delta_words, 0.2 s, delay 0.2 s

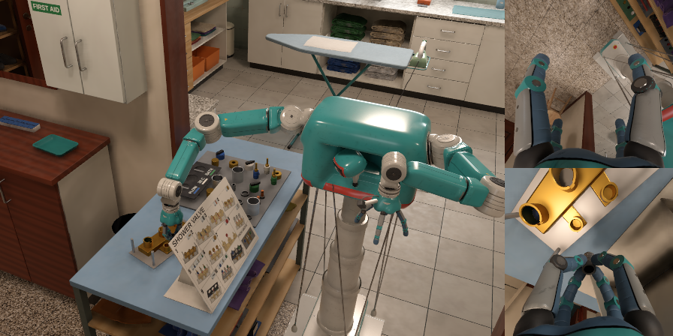R -268 1229 1388, -1 100 0, 84 1 -55, 13, tips 0 -13 123, 13 0 123, 0 13 123, -13 0 123. L 410 957 1138, 0 100 0, -92 0 40, 126, tips 0 73 123, 73 0 123, 0 -73 123, -73 0 123. Base. Camera 1348, 1 55 83, 100 -2 0

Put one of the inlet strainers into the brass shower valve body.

R left 13 down 5 away 13 tipaway 0 close 12t500512494i485500492m500482490r516500491 L left 1 near 1 tipaway 0
